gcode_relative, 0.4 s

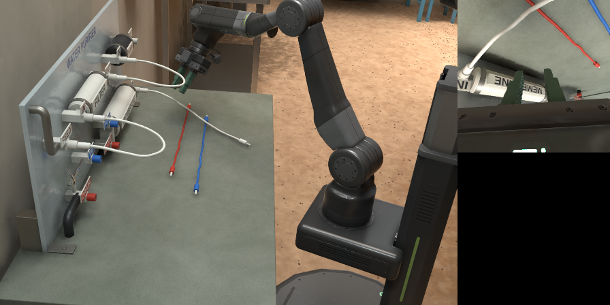R 666 -53 132, 22 57 -79, -94 33 -2, 30. Base. Camera -177 1373 890, 36 -78 -52, -90 -44 5

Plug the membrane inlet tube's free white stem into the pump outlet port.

G91 G1 X-78.3 Y3.5 Z-22.8 A-0.5 B0.4 C29.2 S30.3
